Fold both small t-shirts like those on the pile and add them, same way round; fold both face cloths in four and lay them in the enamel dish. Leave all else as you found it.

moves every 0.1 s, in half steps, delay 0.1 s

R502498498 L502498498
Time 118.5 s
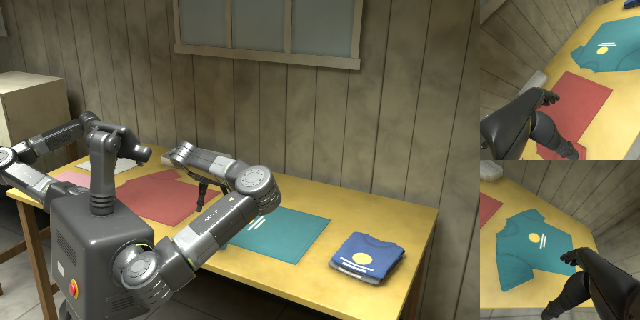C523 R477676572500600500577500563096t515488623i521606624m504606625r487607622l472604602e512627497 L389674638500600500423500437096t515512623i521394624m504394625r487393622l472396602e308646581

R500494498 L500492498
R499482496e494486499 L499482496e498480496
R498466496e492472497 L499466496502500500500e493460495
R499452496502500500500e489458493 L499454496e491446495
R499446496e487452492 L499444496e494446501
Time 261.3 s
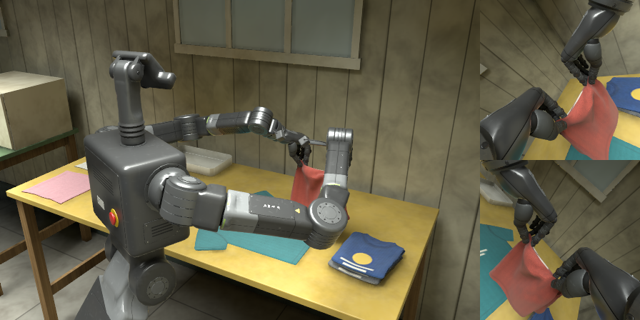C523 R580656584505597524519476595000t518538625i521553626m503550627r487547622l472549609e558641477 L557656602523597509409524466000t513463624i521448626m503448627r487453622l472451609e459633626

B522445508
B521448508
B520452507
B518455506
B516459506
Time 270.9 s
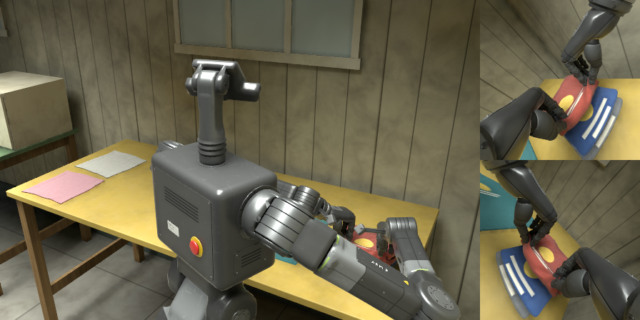C523 R605704542503597524513476596000t518538625i521553626m503549627r487547622l472549609e593663429 L582704559522597510411524460000t513463624i521448626m503448627r487453622l472451609e488663596

R486522484 L484524482
R488520485 L486520486
R488516487e496498488 L489518489
R491516491 L491516491
R491512493 L493514493
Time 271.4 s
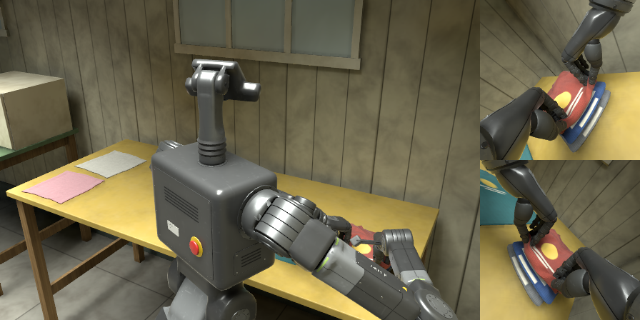C523 R603710538503597524513476596000t518538625i521553626m503549627r487547622l472549609e592664426 L579710555522597510411524460000t513463624i521448626m503448627r487453622l472451609e487667594

R493512493 L493512493
R493508495 L493510495500500500500
R496506497
hold
hold
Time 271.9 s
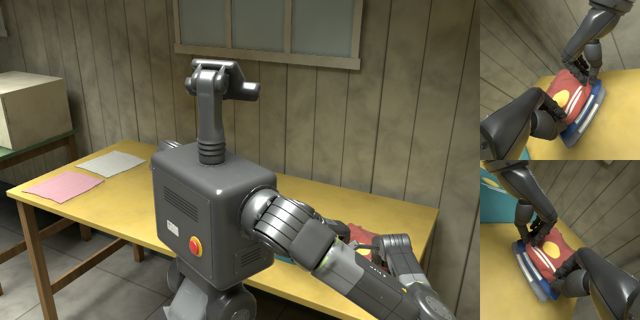C523 R602712537504597524513475596000t518538625i521553626m503549627r487547622l472549609e591664425 L578712554523597510412525461000t513463624i521448626m503448627r487453622l472451609e487668593

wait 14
R498498498 L496500497
R498494496t503545474r500501500 L496494497t507458477i497527487m502515492
R498492496t501531484i498483492m501495495r499508501l498506501 L496492497t505471487i498516493m501506496r499493501l498493502e504492503
R498490498t498503496i500505499m501513499r499519501l498516501 L496492499t502498498i500494499m500489499r499483501l497482502
R498490498t497482499i500520499m500523499r499527500l500527500 L496492499t501518500i499477500m500480499r499474500l499476501
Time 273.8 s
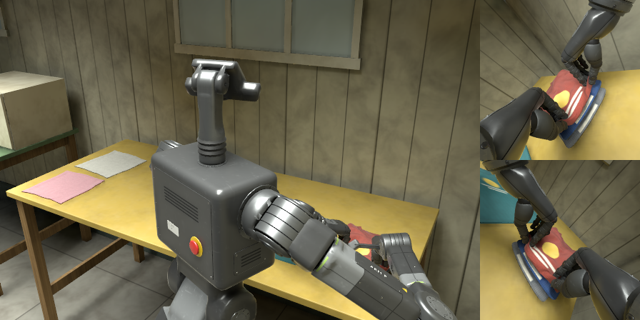C523 R602711537503597524513476596000t518539624i521555627m503553626r487555623l470556610e592664425 L578711553522597510411524460002t514463624i526449626m503444626r487446622l470443611e487667594

R496492499t497476500i499520500m501521500r500521499 L496492499t501522500i496473500m501482499r500481500l502478499
R496494499t498477501i499519499m501517500r501511499 Lt501521500i498478498m501485499r501490499
R496494499t499491500i500508499m501507500r501505499l502505499 L498494500t500508499i498492499m500493499r501494499
Rt500499500i500502499 L498494498t500501500i499499500m500497500
R496494499 L498494498
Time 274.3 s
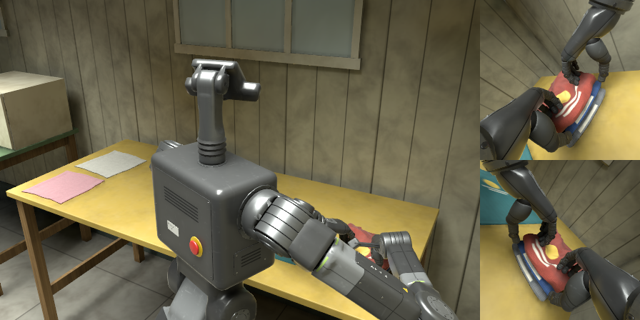C523 R601709536503597524513476596046t515516624i521577625m504577625r487576621l473578609e592663424 L578710553522597510411524460046t515484624i521422625m504423625r487425621l472421610e487667594

R496494499 L496494497
R496494499 L496492497t500499500
R496492497 L496490497
R496488497 L496488499
R496480497 L492482497
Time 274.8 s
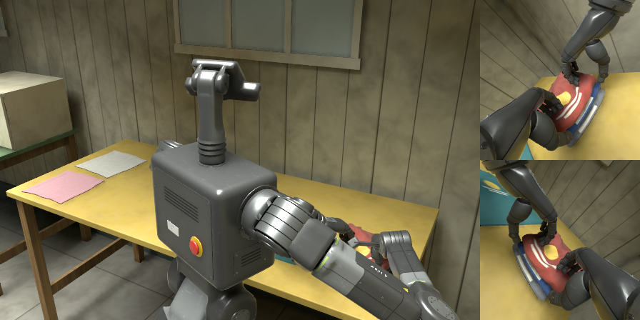C523 R601708536503597524513476596045t515517624i521577625m504577625r487577621l473579609e592663423 L577708552522597510411524460045t515483624i521423625m504423625r487424621l472421610e488666594

R493474495 L488476498
R493468493 L486470498
R493466493 L484468498
R493466493 L484466498
R493468491 L482466498e501484510
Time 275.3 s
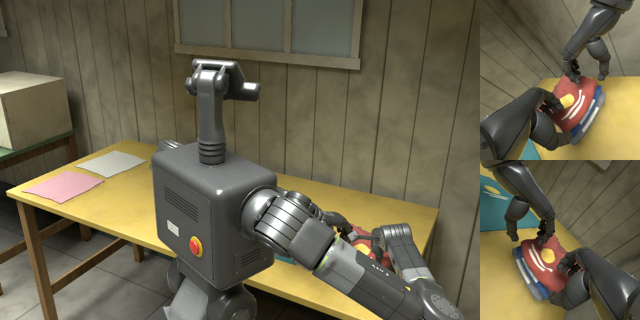C523 R600701534503597524513476596045t515517624i521577625m504577625r487577621l473579609e593660421 L574701552522597510411524460045t515483624i521423625m504423625r487424621l472421610e487664596

R493470491 L482470498
R491472491 L480474499
R491476491498502500500 L480476501500498502500
R491476491496504501500 L476476501499496504500
R493478491494506501500 L474478503499494504500
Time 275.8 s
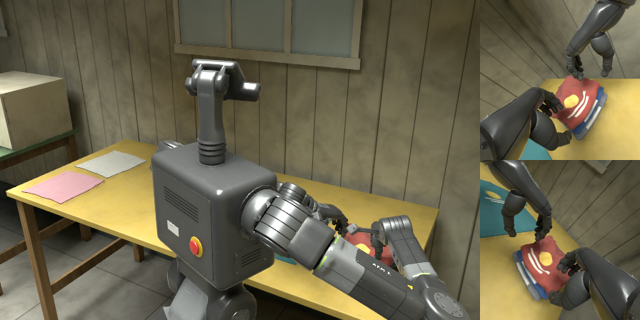C523 R598695531503597523515477596045t515517624i521577625m504577625r487577621l473579609e593657419 L570694551521597510412523459045t515483624i521423625m504423625r487424621l472421610e487662598

R491478489494508501500 L472478504497492504500
R489480489492510501500 L470480504497490506500
R489480489490510503500 L469480506495488509500
R489480489490510503500 L467480506495488509500
R489480489490510501500 L467480508495488511500
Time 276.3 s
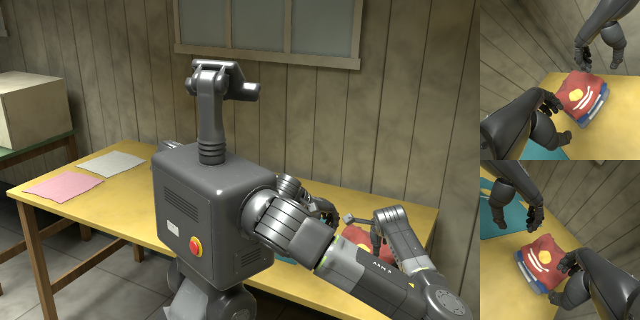C523 R596690528503599516523484596045t515517624i521577625m504577625r487577621l473579609e594655420 L562690552514599508415516451045t515483624i521423625m504423625r487424621l472421610e486661599

R487482490488512502500 L465482509493486511500e502490504
R487484490488512504500 L465484507493486511500
R491488493492508503500 L474490505497490506500
R496494497
hold
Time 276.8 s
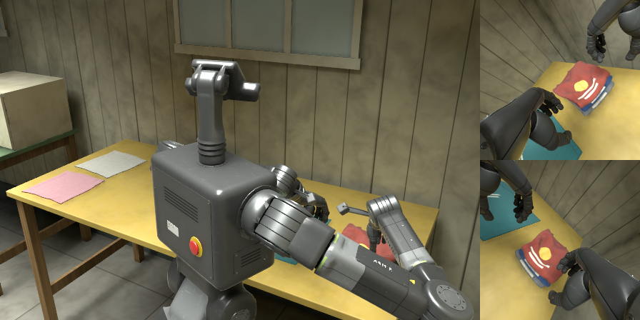C523 R594687526502600508531491595045t515517624i521577625m504577625r487577621l473579609e595654422 L556687554507600505419509442045t515483624i521423625m504423625r487424621l472421610e486659599

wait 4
L498500500
hold
hold
L498498500
hold
R504498501500502500500 L501498504498500498500
R514500502500504502500 L504500512496496499500
R525500503499506506500 L507504519494494499500
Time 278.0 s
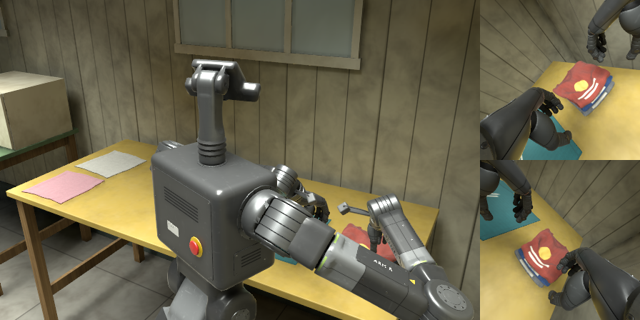C523 R596687526502600508532492594045t515517624i521577625m504577625r487577621l473579609e596654422 L556687555507600504419508442045t515483624i521423625m504423625r487424621l472421610e485660600

R529502504499506508500 L509506521492492497500
R533502506501506508500 L509506523492492497500
R537504507501508508500 L512506527492492497500
R539506507499508508500 L514506528491492495500
R541506509499508510500 L514508530489490495500
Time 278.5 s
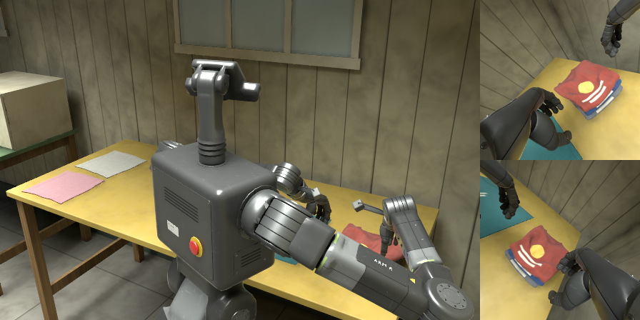C523 R605689527494600508538495592045t515517624i521577625m504577625r487577621l473579609e596654423 L560689560510600497423506436045t515483624i521423625m504423625r487424621l472421610e481661601

R544508511501510510500 L514512532489490495500
R544510513501510510500 L514512532489490495500
R542512515501510510500 L515512534491490493500e482502504
R543510519504510512500 L516512534491488493500e482502504
R543512519503510510500 L516514534491488493500e484504502
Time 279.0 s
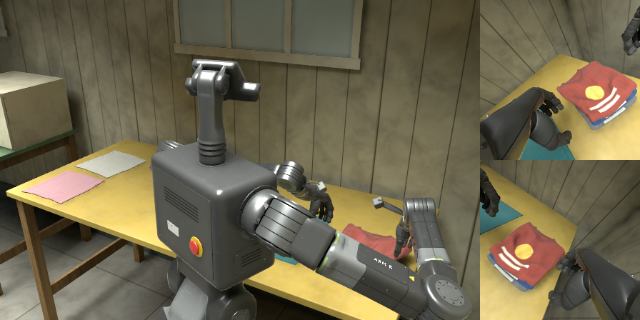C523 R616692531485598510546498589045t515517624i521577625m504577625r487577621l473579609e597656428 L565693569515598489430503429045t515483624i521423625m504423625r487424621l472421610e477662602

R541514521503510510500 L517516536489488493500e484508502
R537516521503510510500 L517516536491488493500e486508502
R534516526503512510500 L518516534491490491500
R532514528505512509500 L518516534493490491500
R528516529505510507500 L516518534493490493500
